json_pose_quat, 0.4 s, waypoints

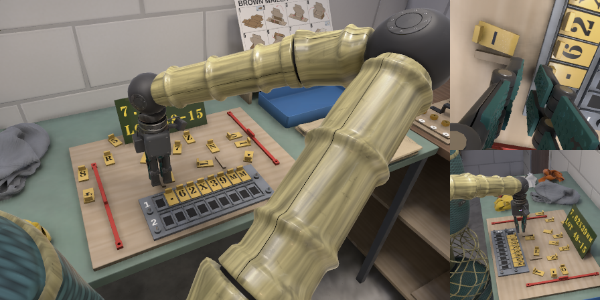R 569 -17 68, 0 0 -100, -82 -58 0, 16. Base. Camera -9 -295 632, 78 15 -61, 21 -98 2
{"arm": {"position": [0.569, -0.017, 0.068], "rotation": [0.000, 0.888, -0.460, 0.000], "gripper": 0.016}, "base": [0.000, 0.000, 0.000]}

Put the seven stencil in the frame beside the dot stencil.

{"arm": {"position": [0.727, 0.013, 0.067], "rotation": [0.004, 0.811, -0.585, 0.003]}}
